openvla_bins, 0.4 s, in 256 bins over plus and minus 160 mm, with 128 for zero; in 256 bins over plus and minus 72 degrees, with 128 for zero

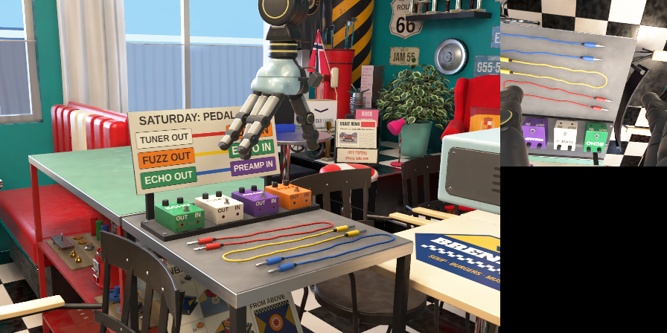R 63 -45 1082, -1 98 20, -79 12 -61, 152, tips 0 -93 176, 30 121 161, 0 90 178, -30 121 161. Camera 436, 1 -98 -21

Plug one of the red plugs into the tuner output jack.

129 131 129 127 129 128 224 128 139 128 128 128 128 128 116 128 128 128 128
